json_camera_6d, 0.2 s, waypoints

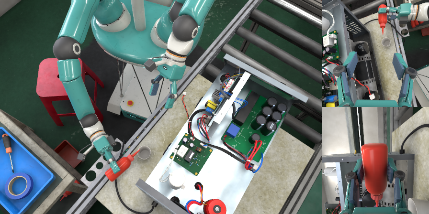R -162 234 968, 54 77 -34, 4 38 92, 42. L 0 -26 840, -30 84 45, -61 -53 59, 70. Camera 1876, -1 -37 -93
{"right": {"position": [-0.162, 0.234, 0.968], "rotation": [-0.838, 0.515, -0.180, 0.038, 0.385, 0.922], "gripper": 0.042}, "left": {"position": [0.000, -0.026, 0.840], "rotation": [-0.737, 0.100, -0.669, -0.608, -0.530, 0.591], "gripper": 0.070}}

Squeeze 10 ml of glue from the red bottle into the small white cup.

{"right": {"position": [-0.168, 0.243, 0.975], "rotation": [-0.842, 0.507, -0.186, 0.032, 0.391, 0.920], "gripper": 0.040}, "left": {"position": [0.001, -0.029, 0.844], "rotation": [-0.740, 0.083, -0.668, -0.602, -0.525, 0.602], "gripper": 0.070}}
